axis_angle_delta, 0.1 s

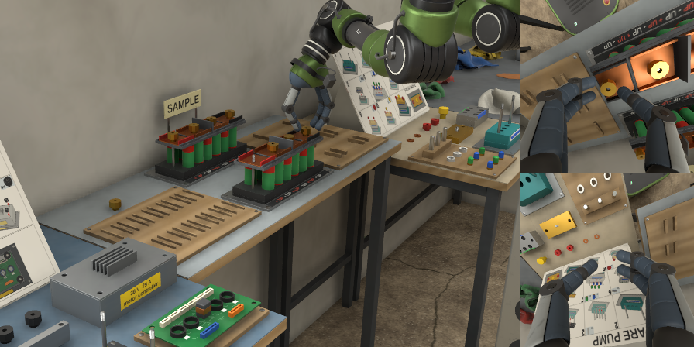R 328 -439 1058, -1 1 -100, 35 94 1, 26, tips 0 -22 145, 12 21 146, -12 21 147. L 422 -5 962, 0 -1 -100, 56 83 -1, 30, tips 0 24 145, 12 -24 146, -12 -24 146. Base. Camera -234 1439 1463, 44 -82 -37, -88 -48 2

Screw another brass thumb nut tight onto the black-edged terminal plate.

right position: 0.0 0.0 0.0; gripper: 2.6; thumb: 0.0 0.0 0.0; index: 0.0 0.0 0.0; middle: 0.0 0.0 0.0
left position: 0.1 0.3 -0.2; rotation: 0.06 0.00 1.00 7.5; gripper: 2.1; thumb: 0.0 -0.3 0.0; index: 0.0 0.5 0.0; middle: 0.0 0.4 0.0
base: 0.0 0.0 0.0
